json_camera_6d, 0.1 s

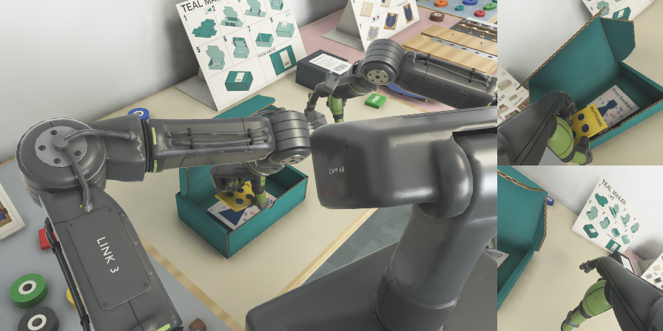R 173 -93 964, -1 76 65, -52 -56 65, 96, tips 15 -12 123, 24 105 124, 7 106 125, -10 40 66, -21 39 60. L -13 58 797, -1 77 63, 72 45 -53, 32, tips 16 -15 109, 16 -78 108, 6 -45 63, -10 -43 56, -22 -42 51. Base. Camera 669, 2 -76 -65
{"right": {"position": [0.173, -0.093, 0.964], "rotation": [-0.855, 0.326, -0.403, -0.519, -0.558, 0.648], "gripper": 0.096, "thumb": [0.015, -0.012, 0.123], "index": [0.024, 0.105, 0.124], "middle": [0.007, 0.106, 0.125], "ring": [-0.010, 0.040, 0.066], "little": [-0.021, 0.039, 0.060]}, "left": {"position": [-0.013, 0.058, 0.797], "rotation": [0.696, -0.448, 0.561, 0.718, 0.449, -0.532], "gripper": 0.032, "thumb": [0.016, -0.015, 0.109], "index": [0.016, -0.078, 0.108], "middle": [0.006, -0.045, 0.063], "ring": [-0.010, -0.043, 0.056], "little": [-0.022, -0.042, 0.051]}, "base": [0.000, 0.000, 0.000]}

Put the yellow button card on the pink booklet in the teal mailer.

{"right": {"position": [0.173, -0.093, 0.964], "rotation": [-0.855, 0.326, -0.404, -0.519, -0.558, 0.648], "gripper": 0.096, "thumb": [0.015, -0.012, 0.123], "index": [0.024, 0.106, 0.124], "middle": [0.007, 0.106, 0.125], "ring": [-0.010, 0.040, 0.066], "little": [-0.021, 0.039, 0.060]}, "left": {"position": [0.016, 0.028, 0.836], "rotation": [0.698, -0.453, 0.555, 0.716, 0.453, -0.531], "gripper": 0.016, "thumb": [0.015, -0.023, 0.107], "index": [0.017, -0.071, 0.106], "middle": [0.006, -0.045, 0.062], "ring": [-0.010, -0.043, 0.056], "little": [-0.021, -0.041, 0.052]}, "base": [0.000, 0.000, 0.000]}
